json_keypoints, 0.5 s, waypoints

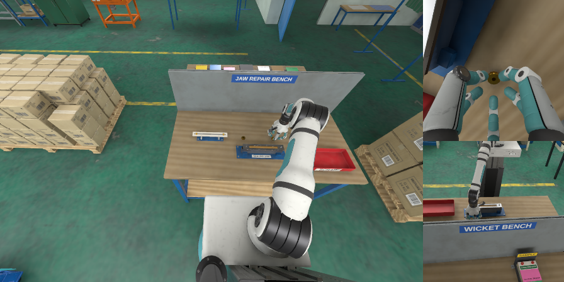R 678 -259 50, 0 0 -100, 92 -39 0, 41, tips 0 -28 146, 27 -9 146, 17 23 147, -17 23 147, -27 -9 147. Base. Camera 15 187 944, 56 1 -83, 3 -100 0
{"arm": {"points": [677.6, -259.1, 169.8, 649.6, -246.8, 49.8, 706.1, -270.8, 49.9], "thumb": [0.0, -28.3, 146.3], "index": [26.9, -8.7, 146.5], "middle": [17.0, 23.2, 146.6], "ring": [-16.9, 23.5, 146.6], "little": [-27.1, -8.9, 146.7]}, "base": [0.0, 0.0, 0.000]}

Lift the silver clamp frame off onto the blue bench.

{"arm": {"points": [678.1, -259.6, 178.9, 645.2, -245.3, 59.0, 710.9, -273.1, 58.9], "thumb": [0.0, -37.8, 149.3], "index": [38.0, -12.2, 150.0], "middle": [22.0, 30.7, 149.1], "ring": [-21.9, 30.5, 149.1], "little": [-38.1, -12.4, 149.7]}, "base": [-0.1, -0.2, 0.000]}
